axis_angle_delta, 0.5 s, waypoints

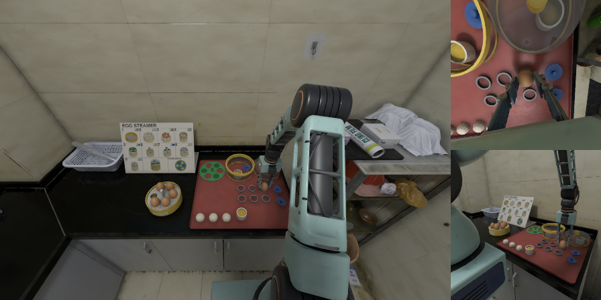R 541 -89 54, 0 0 -100, 6 -100 0, 40. Base. Camera 4 133 763, 75 -2 -66, -2 -100 0

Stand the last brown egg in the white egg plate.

position: -0.1 0.7 2.5; gripper: 3.7
base: 0.0 0.0 0.0
